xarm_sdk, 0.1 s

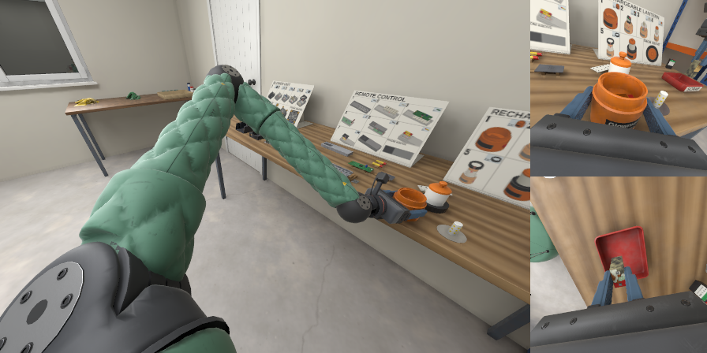R 796 -320 110, 0 0 -100, 99 -17 0, 21. L 750 35 42, 84 -52 -17, -53 -85 0, 83. Base. Camera 128 59 427, 62 57 -54, 67 -74 -1
right.set_servo_cartesian([796.1, -319.7, 109.5, 179.9, -0.1, 80.4])
right.set_gripper_position(163)
left.set_servo_cartesian([750.3, 34.6, 42.3, 179.2, -80.3, -31.1])
left.set_gripper_position(643)
base.move(0.0, 0.0, 0.0)

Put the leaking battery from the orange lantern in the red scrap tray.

right.set_servo_cartesian([795.0, -324.3, 81.7, 179.9, 0.0, 80.5])
right.set_gripper_position(0)
left.set_servo_cartesian([750.6, 34.1, 41.9, 179.4, -80.2, -31.2])
left.set_gripper_position(567)
base.move(0.0, -0.1, 0.0)
